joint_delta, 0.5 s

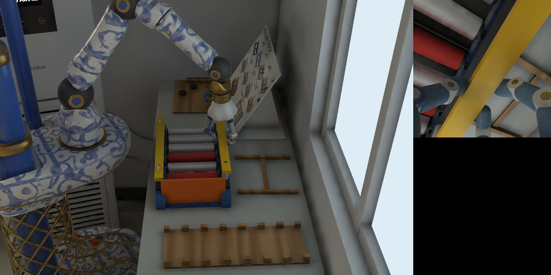R joints 17 27 -26 104 19 48 -25, 441 -278 116, 9 -2 -100, 88 -46 9, 30, tips 0 -26 147, 17 12 146, -19 12 145. Torso joints 492. Base. Camera -302 -1437 1071, 41 71 -57, 87 -50 0

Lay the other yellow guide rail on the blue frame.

R510518511504511484485484t500506498i497496498m503497499 B500500500
